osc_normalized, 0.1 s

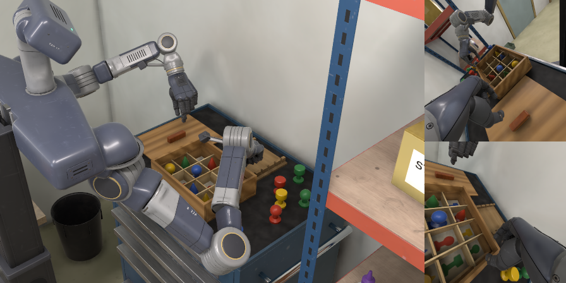R 521 -162 101, 7 4 -100, 85 52 7, 24, tips 15 20 125, 15 73 125, 6 44 74, -10 40 66, -21 39 60. L 532 153 128, 0 -3 -100, 22 97 -3, 18, tips 15 -24 124, 15 -70 125, 6 -43 74, -10 -40 66, -22 -39 59. Base. Camera -350 -1043 1090, 53 62 -58, 76 -65 0

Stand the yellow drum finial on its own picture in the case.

[0.066, -0.130, -0.013, 0.004, -0.009, -0.033, 0.50, 0.000, 0.000, 0.000, 0.000, 0.000, 0.000, 0.000, 0.000, 0.000, 0.000, 0.000, 0.000, 0.000, 0.000, 0.000, 0.000, 0.000, 0.000, 0.000, 0.000, 0.000, 0.62, 0.000, 0.000, 0.000, 0.000, 0.000, 0.000, 0.000, 0.000, 0.000, 0.000, 0.000, 0.000, 0.000, 0.000, 0.000, 0.000, 0.000, 0.000]
